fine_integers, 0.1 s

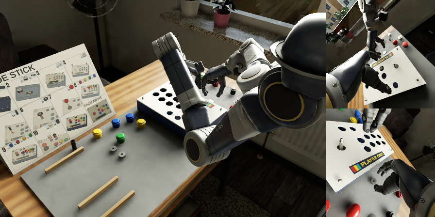R 445 -196 66, 0 0 -100, 92 40 0, 35, tips 15 21 125, 24 72 126, 6 71 125, -10 40 66, -21 39 59. L 438 -20 161, 0 0 -100, -4 100 0, 96, tips 15 13 123, 24 -106 124, 6 -106 125, -10 -40 66, -21 -39 59. Base. Camera -35 630 715, 53 -58 -62, -73 -68 2
44503,-19570,6561,17204,26281,-62,3515,1529,2131,12493,2392,7157,12565,631,7135,12544,-1003,4016,6634,-2107,3944,5945,43763,-1969,16100,-694,31390,15,9600,1486,1259,12277,2402,-10587,12419,615,-10591,12531,-981,-4018,6585,-2148,-3923,5948,0,0,0

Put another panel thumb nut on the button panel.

44544,-19596,6492,17202,26282,-57,3504,1547,2134,12496,2395,7150,12567,629,7154,12550,-1014,4095,6584,-2093,3954,5898,43780,-1782,16106,-696,31390,16,9600,1486,959,12377,2402,-10387,12519,609,-10533,12506,-989,-3967,6590,-2109,-3853,5947,-10,-1,0
